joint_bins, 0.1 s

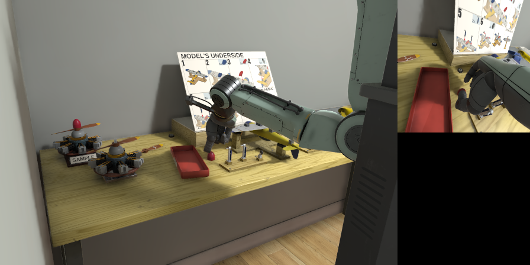R joints -37 -10 113 -31 -77 72, 472 182 837, 13 19 -97, 86 -51 2, 15, tips 22 32 129, 23 80 131, 8 53 90, -13 48 79. Torso joints 706. Camera -414 446 1196, 92 -23 -31, -24 -97 2

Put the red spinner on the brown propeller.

128 128 126 128 130 129 34 128 128 128 128 128 128 128 128 128 128 128 128 128
